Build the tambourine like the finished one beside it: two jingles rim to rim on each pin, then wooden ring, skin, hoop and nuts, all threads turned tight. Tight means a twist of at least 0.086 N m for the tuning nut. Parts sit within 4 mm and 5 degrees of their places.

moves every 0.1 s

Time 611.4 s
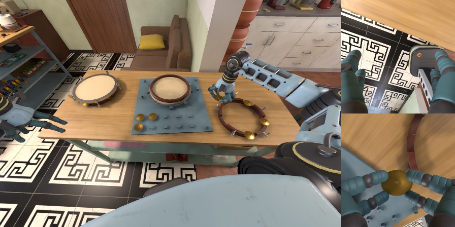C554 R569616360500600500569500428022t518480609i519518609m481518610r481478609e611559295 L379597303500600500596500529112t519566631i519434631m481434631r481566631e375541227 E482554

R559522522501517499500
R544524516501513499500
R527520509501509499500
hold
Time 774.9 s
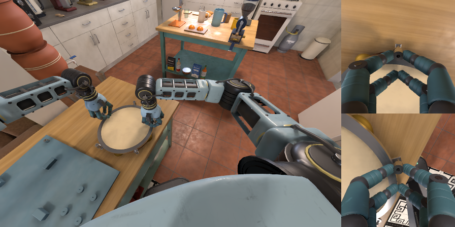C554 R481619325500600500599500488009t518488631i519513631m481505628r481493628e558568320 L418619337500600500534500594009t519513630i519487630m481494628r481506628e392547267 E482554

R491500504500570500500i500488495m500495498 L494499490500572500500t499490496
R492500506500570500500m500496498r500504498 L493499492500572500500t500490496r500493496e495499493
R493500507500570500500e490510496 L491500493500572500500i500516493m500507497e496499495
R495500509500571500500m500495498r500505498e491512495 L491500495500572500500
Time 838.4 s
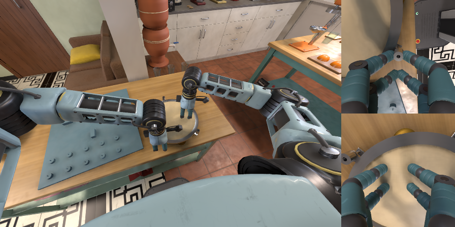C554 R522620339500600500488500401030t518476631i519523631m481523630r481477631e592570309 L490619298500600500513500401008t519513629i519488630m481495630r481505630e418541285 E482554

Rr500501500
hold
hold
L500499503500523500500
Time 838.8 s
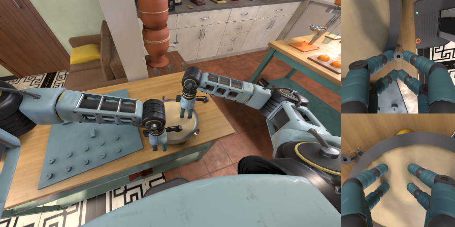C554 R522620339500600500488500401030t519477631i519523631m481523630r481477631e592570309 L490619298500600500511500401008t519513629i519488630m481495630r481505630e418541285 E482554

L500499506500542500500
L500500506500541500500
L500500503500526500500
Ri500499500 L500500501
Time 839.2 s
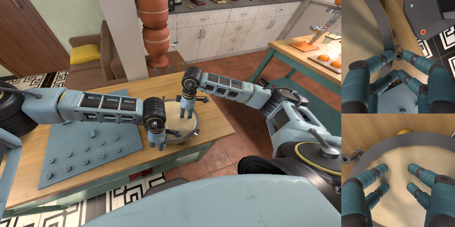C554 R522620339500600500488500401030t519477631i519523631m481523630r481477631e592570309 L490619300500600500473500404008t519513629i519488630m481495630r481505630e418542285 E482554

hold
Ri500499500r500500499
Ri500499500
L500500500500505500500
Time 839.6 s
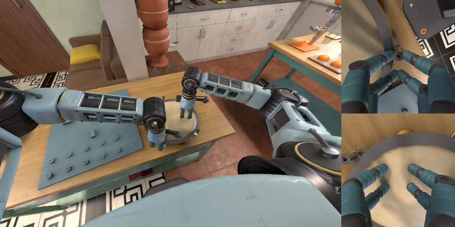C554 R522621339500600500488500401030t519477631i519523631m481523630r481477631e592570309 L490619300500600500472500404008t519513629i519488630m481495630r481505630e418542285 E482554

Ri500499500 L501500501500512500500
Ri500499500r500500501 L501500502500515500500
Ri500499500 L501500501500512500500t499482491i501533479
Ri500500501 Li501533479
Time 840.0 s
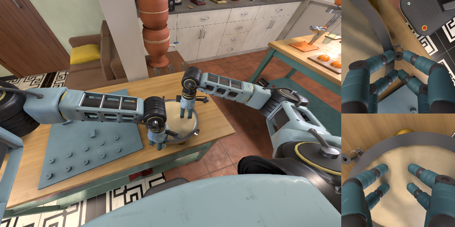C554 R522621339500600500488500401030t519477631i519523631m481523630r481477631e592570309 L490619301500600500459500409009t519513629i519488630m481495630r481505630e419542285 E482554

Ri500500501 Li501533479
Ri500500501 Li501533479
Ri500500501 Li502533479
Rt500496500i500504500m500504500r500496500 Lt499486494i501526485m500522486r500477485
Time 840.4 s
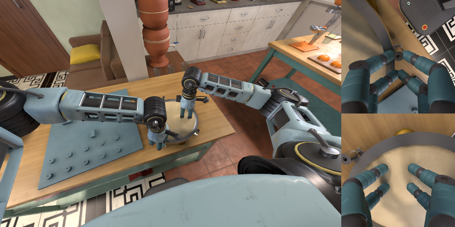C554 R522620339500600500488500401030t519477631i519523631m481523630r481477631e592570309 L490619301500600500458500409009t519513630i519488630m481495630r481505630e419542285 E482554

Rt500495500i500505500m500504501r500495500 Lt500495498i501509496m500508496r500492496
Rt500494500i500506500r500494500 L500499499t500501500i500499500m500499500r500501500
R500503499i500507501r500494501 Lt500503500i500497500m500497500r500503500
Rt500496501m500503501r500495501 Lt500505500i500495500m500495500r500505500
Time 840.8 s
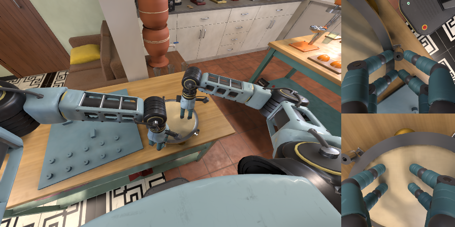C554 R522621339500600500488500401037t519473631i519526631m481525631r481474631e592570309 L490619301500600500458500409014t519515630i519485631m481492630r481508631e419542285 E482554

Ri500505501r500495501 Lt500516500i500486500m500482500r500519500
Ri500505501m500504501 L499500500t500513501m500482501
Lt500506501i500491500
Rm500504500 Li500497500r500507500
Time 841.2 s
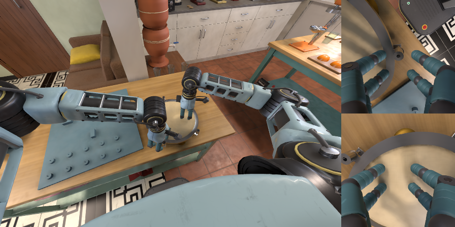C554 R522621339500600500488500401039t519472631i519527631m481525631r481472631e592570309 L490619301500600500458500409038t519528631i519473631m481476631r481525631e419542285 E482554

Rm500504500r500498500 Lt500499500m500496500
R500502499m500504500 L500499499m500498500
R500496499 L500494499
R500487499t500499501m500502501 L499487499
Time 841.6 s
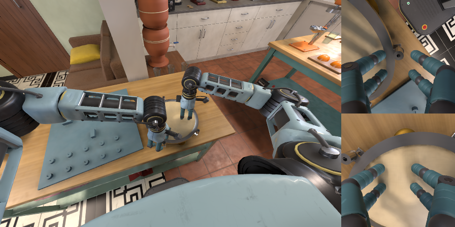C554 R522620339500600500488500401042t519471631i519529631m481529631r481470631e592570309 L490618301500600500458500409038t519527631i519473631m481473631r481526631e419542284 E482554

R502475500t500503499i500496499m500496499r500504499 L496477498
R505464500t500508498i500489498m500490498r500510498 L492467496e490481493
R514457502t500501500i500498500m500498500r500502500 L483458494
R522452505 L474453492
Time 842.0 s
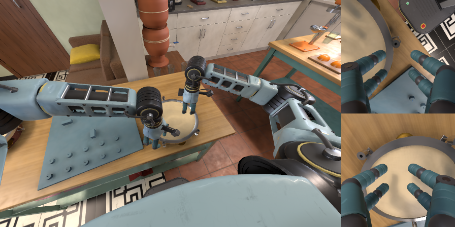C554 R524609340500600500488500401033t519475631i519524631m481524630r481475630e593567309 L487608300500600500458500409038t519527631i519473631m481473631r481526631e415536282 E482554

R530450509t500497501 L467449491
R534449510t500499500i500502500 L465450490
R533454509 L469457491
R528461507 L475467492
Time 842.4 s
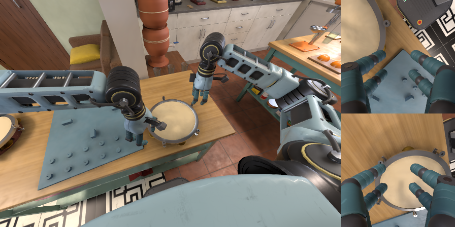C554 R535593343499600500488500401038t519473631i519527631m481527631r481473631e599560307 L477593297501600501458501409038t519527631i519473631m481473631r481527631e405530275 E482554

R518475504e507486497 L484479495
R509487502
hold
hold
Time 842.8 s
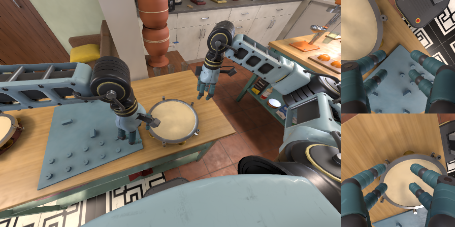C554 R538588344500600500488500401038t519473631i519527631m481527631r481473631e601556306 L474588297500600500458500409038t519527631i519473631m481473631r481527631e402528272 E482554

R500499499
L500500498
hold
hold
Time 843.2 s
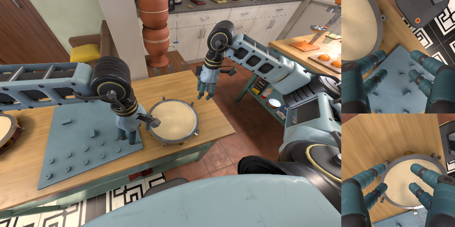C554 R539588344500600500488500401038t519473631i519527631m481527631r481473631e601556306 L474588297500600500458500409038t519527631i519473631m481473631r481527631e402528272 E482554

L500500498
hold
hold
hold
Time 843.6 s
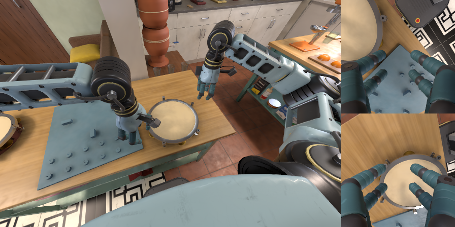C554 R539588344500600500488500401038t519473631i519527631m481527631r481473631e601556306 L474588297500600500458500409038t519527631i519473631m481473631r481527631e402528272 E482554

done
